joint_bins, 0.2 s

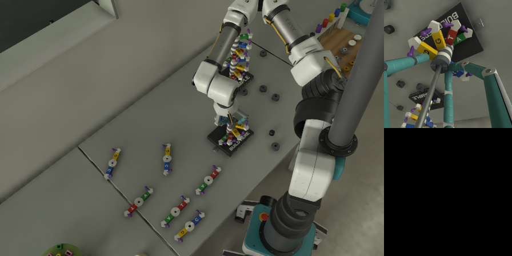R joints 120 45 -120 132 -88 87 -102, 342 -207 883, 2 -29 -96, 100 7 0, 27, tips 0 -46 200, 6 3 200, -5 4 199. Torso joints 289. Base. Camera 152 492 1936, 24 -49 -84, -93 -37 -6

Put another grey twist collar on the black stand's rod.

130 127 130 125 132 130 126 35 128 128 128 128 128 128 126 128 129 128 128 128 128
